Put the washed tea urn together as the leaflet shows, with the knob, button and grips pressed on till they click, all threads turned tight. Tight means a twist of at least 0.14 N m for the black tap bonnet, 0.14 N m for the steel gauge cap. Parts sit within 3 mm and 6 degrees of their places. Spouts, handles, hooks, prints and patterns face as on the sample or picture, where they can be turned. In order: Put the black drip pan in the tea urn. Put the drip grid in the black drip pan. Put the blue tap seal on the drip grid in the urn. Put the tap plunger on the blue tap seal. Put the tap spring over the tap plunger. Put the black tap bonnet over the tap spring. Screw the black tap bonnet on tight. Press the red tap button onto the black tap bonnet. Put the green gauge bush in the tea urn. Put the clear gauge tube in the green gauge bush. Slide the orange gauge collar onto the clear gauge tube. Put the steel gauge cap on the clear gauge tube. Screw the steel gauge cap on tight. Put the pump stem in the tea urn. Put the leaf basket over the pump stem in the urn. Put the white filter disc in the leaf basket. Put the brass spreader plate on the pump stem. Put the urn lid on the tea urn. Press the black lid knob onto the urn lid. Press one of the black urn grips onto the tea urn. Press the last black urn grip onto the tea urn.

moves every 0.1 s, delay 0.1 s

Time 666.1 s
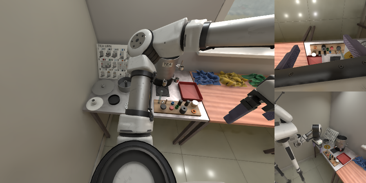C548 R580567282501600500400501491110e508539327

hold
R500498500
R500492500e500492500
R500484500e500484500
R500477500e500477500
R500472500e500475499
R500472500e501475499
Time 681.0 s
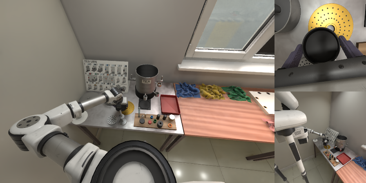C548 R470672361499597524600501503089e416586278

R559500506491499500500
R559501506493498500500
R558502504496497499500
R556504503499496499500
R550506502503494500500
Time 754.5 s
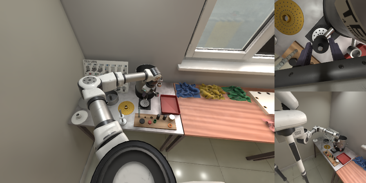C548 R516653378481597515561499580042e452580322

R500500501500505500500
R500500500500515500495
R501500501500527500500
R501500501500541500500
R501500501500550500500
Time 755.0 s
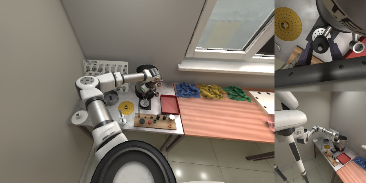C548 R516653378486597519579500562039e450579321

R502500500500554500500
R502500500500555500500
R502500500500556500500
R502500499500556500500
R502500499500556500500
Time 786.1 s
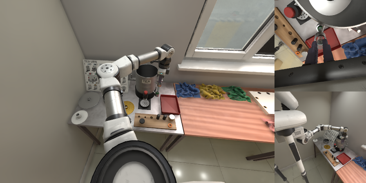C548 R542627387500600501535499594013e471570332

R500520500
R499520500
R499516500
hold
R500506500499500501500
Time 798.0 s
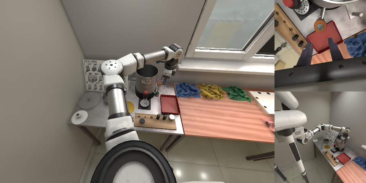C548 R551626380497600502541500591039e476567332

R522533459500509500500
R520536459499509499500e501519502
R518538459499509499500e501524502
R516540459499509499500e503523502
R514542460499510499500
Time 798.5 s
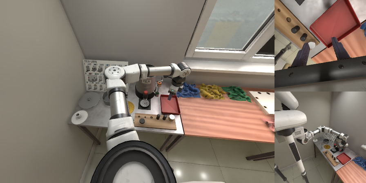C548 R562643360498600502554499584056e477575333

R513543462499510499500
R511544465499509499500
R509544468499508499500
R504541476499507499500
R501534484500506499500
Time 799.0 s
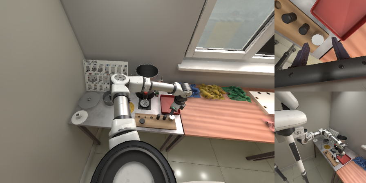C548 R567665343499600501567500574056e480586334

R499521492500504500500
hold
hold
hold
hold
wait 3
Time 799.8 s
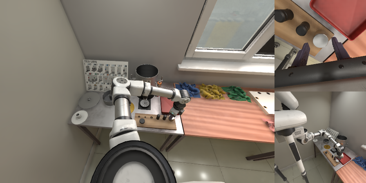C548 R567672340499600501570500571056e481591334

R500509500500500499500
R500518500
R500522500
R501519501500500500495
R500513500
R500506500
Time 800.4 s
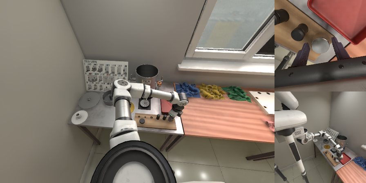C548 R567679340500600501570499571056e481595333

hold
hold
R500500500500500500495
hold
R500500500500500500495
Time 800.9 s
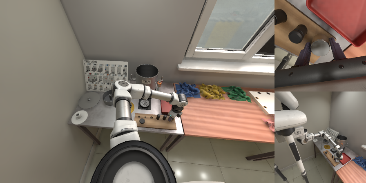C548 R567681340500600501570499571046e482596333

hold
R500500500500500500495
hold
hold
R500488500
R500475500
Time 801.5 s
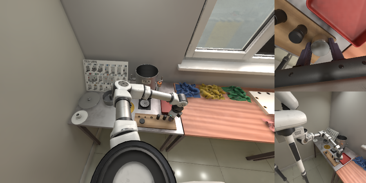C548 R567681340500600501570499571041e482596333

R500463504500497500500
R498458508500493501500
R496454515500490501500
R492453521500488500500
R489452527500486500500
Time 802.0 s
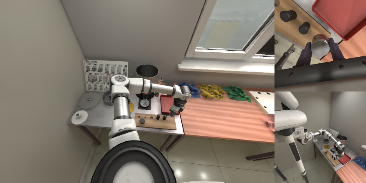C548 R567663343500600501564499576041e479586334

R486452530500485500500
R484453532500484501500
R482455534500483501500
R482457536500482501500
R481459537500482500500
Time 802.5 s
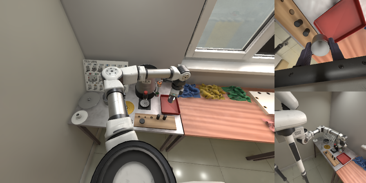C548 R559640358499600501542500591041e474574332

R480463537500482500500e496485497
R479467537501483500500e496488497
R480473536501483500500
R481479534500484500500
R483490530500485500500
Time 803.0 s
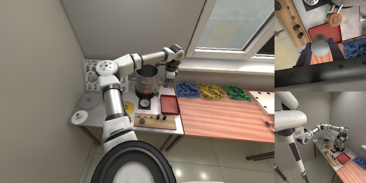C548 R549622376499600501513499599041e471566331

R485499525500487500500
R489508518501490500500
R493512511500492499500
R497510505
hold
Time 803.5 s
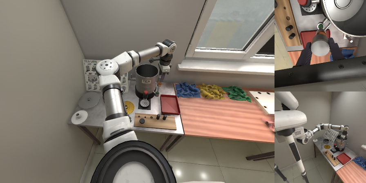C548 R542621387500600500492500600041e472567331

hold
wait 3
R501500499
hold
hold
hold
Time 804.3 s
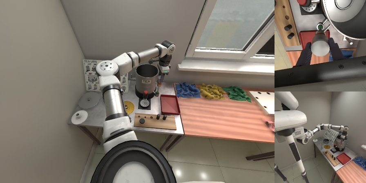C548 R542623387500600500491500600041e472567331

R500505500
R500511500
R500515500501499500500
R499514500
R499510500
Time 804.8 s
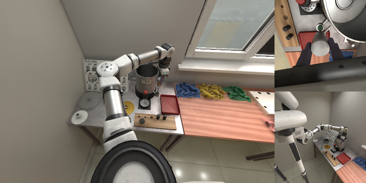C548 R542627387500600501490499600041e471569331

R499506500
R500504500
R501504500
hold
R500501500
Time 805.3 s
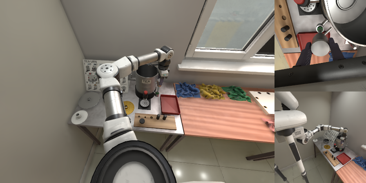C548 R542630387500600501490499599041e471571331

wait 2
R500501500500517500500
R500500500500535501500
R500500500500549501500
R500500501500555500500
R500500501500558500500
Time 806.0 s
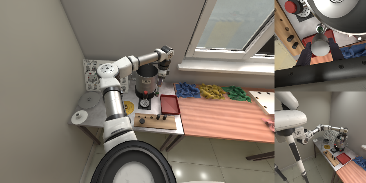C548 R542630387500600501529499596041e471571331

R500500500500559500500
R500500500500559500500
R500500500500559501500
R500500500500559501500
R500500500500559500500
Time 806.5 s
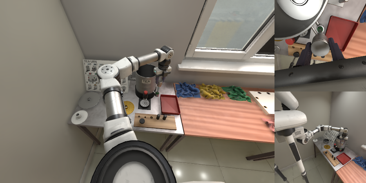C548 R542630387500600501596500527041e471572332

R500500500500559501500e500506500
R500500500500559501500
R501500500500559501500
R500500500500559501500
R500500500500559501500
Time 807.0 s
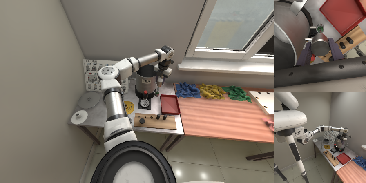C548 R543630387500600500574500433041e472574332

R500500500500559501500
R500500500500559500500
R500500500500559500500
R500500500500559500500
R500500500500559500500
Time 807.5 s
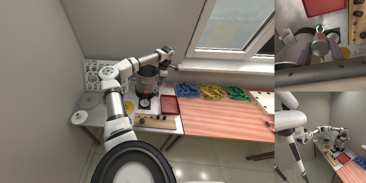C548 R543630387499600501482501402041e472574332

R500500500500559500500
R500500500500559501500
R500500500500559501500
R499500500500558501500
R499500500499553501500
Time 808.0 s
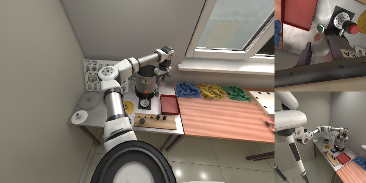C548 R543630387500600501407500463041e472575332

R499500500499545501500
R500500500500528501500
R500500500500512500500
hold
hold
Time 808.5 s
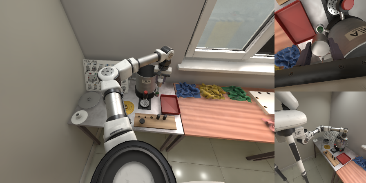C548 R542630387500600501403500525041e471575332

R500500500500499500510
R500500500500496500508
R500500500500485500500
R500500500500473500500e500502500
R500500500500458500500
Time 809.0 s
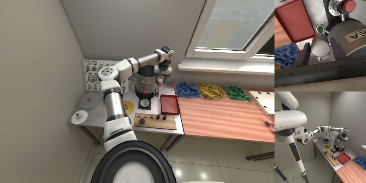C548 R542630387500600501401500512049e471575332

R501500500500449500500
R501500500500444500500
R501500500500443500500
R500500500500442500500
R500500501500442500500e500503500
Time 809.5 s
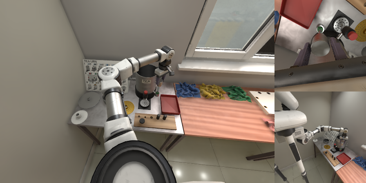C548 R543630387499600501428500430049e472574332

R500500501500442500500
R500500500500443500500
R500500500501443500500
R500500500501442500500
R500500501500442500500
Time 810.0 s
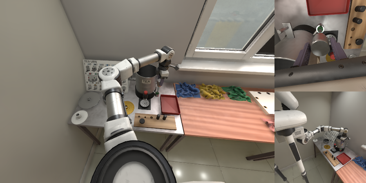C548 R543630387499600501519501402049e472575332

R500500501500442500500
R500500500500443500500
R500500500500443500500
R499500500500443499500
R499500501500442500500
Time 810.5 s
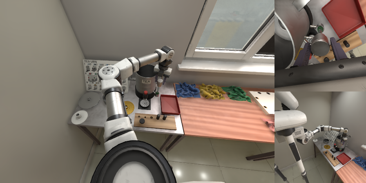C548 R543630387500600500592500462049e472573332

R499500500500442500500
R500500500500442500500e500499500
R500500500501442500500
R500500500500443500500
R499500499500443500500
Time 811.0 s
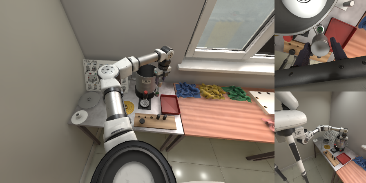C548 R542630387500600501582499557049e472572332

R499500499500444500500e499501500
R500500500500451500500
R501500500500462500495
R500500500500478500500
R500500500500493500500
